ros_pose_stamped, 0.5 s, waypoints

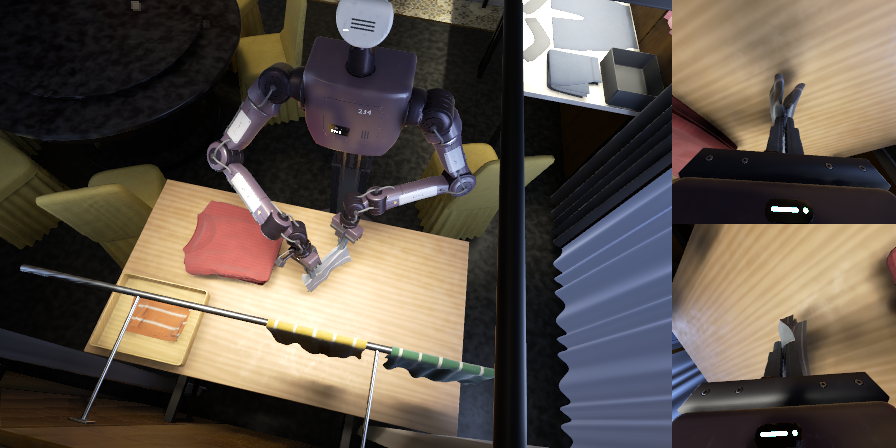R 446 -51 947, 27 28 -92, -46 -80 -38, 4. L 314 32 946, 33 -8 -94, 51 86 10, 3. Base. Camera 895 75 2265, -45 -5 -89, -20 98 4
right_pose: {position: {x: 0.4456, y: -0.0510, z: 0.9469}, orientation: {x: -0.944, y: 0.263, z: -0.092, w: 0.176}}
right_gripper: {position: 0.0041}
left_pose: {position: {x: 0.3141, y: 0.0321, z: 0.9464}, orientation: {x: 0.268, y: 0.948, z: 0.004, w: 0.173}}
left_gripper: {position: 0.0031}
base: {forward: 0.0000, left: 0.0000, turn_left: 0.000}

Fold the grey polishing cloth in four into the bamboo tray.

right_pose: {position: {x: 0.4540, y: -0.0697, z: 0.9673}, orientation: {x: -0.879, y: 0.404, z: -0.129, w: 0.220}}
right_gripper: {position: 0.0000}
left_pose: {position: {x: 0.3539, y: 0.0499, z: 0.9679}, orientation: {x: 0.422, y: 0.883, z: 0.056, w: 0.198}}
left_gripper: {position: 0.0000}
base: {forward: 0.0000, left: -0.0002, turn_left: 0.000}
